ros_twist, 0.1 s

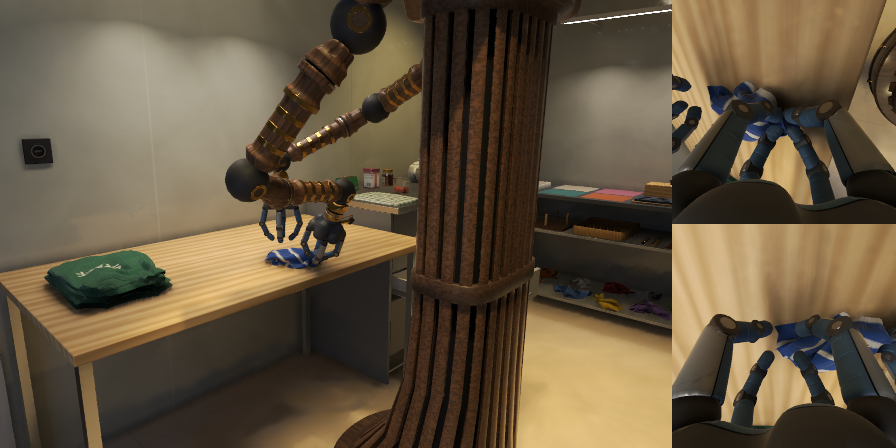R 687 -13 876, 0 0 -100, -71 71 0, 51, tips 0 -36 179, 35 0 179, 0 35 179, -35 0 179. L 487 2 835, 47 0 -88, -63 -71 -33, 7, tips 0 15 174, 15 1 173, 0 -12 173, -15 0 173. Base. Camera -670 1101 1319, 68 -70 -22, -72 -69 0

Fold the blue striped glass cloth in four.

right_twist: {linear: {x: 0.009, y: -0.002, z: -0.024}, angular: {x: 0.00, y: 0.00, z: 0.00}}
right_gripper: {position: 0.043}
right_thumb: {thumb_x: 0.000, thumb_y: 0.017, thumb_z: 0.001}
right_index: {index_x: -0.013, index_y: 0.000, index_z: 0.001}
right_middle: {middle_x: 0.000, middle_y: -0.013, middle_z: 0.001}
right_ring: {ring_x: 0.014, ring_y: 0.000, ring_z: 0.001}
left_twist: {linear: {x: 0.000, y: 0.000, z: 0.000}, angular: {x: 0.00, y: 0.00, z: 0.00}}
left_gripper: {position: 0.000}
left_thumb: {thumb_x: 0.000, thumb_y: 0.000, thumb_z: 0.000}
left_index: {index_x: 0.000, index_y: 0.000, index_z: 0.000}
left_middle: {middle_x: 0.000, middle_y: 0.000, middle_z: 0.000}
left_ring: {ring_x: 0.000, ring_y: 0.000, ring_z: 0.000}
cmd_vel: {linear: {x: 0.000, y: 0.000}, angular: {z: 0.00}}
